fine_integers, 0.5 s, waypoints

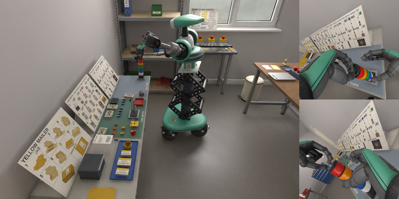R 502 129 195, -72 70 -2, 70 72 0, 71, tips 15 4 125, 21 90 125, 4 90 125, -12 91 121, -28 92 108. L 466 161 263, 1 0 -100, -62 -78 0, 21, tips 15 -28 124, 24 -64 126, 6 -65 125, -10 -40 66, -21 -39 59. Base. Camera -272 1862 942, 30 -78 -55, -94 -35 -1
50166,12940,19518,-6095,-15064,-5969,7145,1488,382,12451,2111,9026,12527,399,9027,12516,-1232,9087,12137,-2795,9249,10793,46613,16140,26276,29660,-10318,116,2085,1484,-2825,12428,2404,-6362,12574,628,-6457,12525,-1024,-4016,6574,-2130,-3865,5918,0,0,0

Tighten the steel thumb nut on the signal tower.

50099,13002,19493,-6148,-15075,-5979,7164,1502,348,12450,2115,8974,12534,394,9030,12510,-1236,9033,12138,-2794,9245,10795,46579,16157,26200,28878,-12383,62,193,1604,-4027,12165,2304,-5738,12373,560,-5939,12333,-1023,-4021,6141,-2037,-4003,5515,0,-32,-3
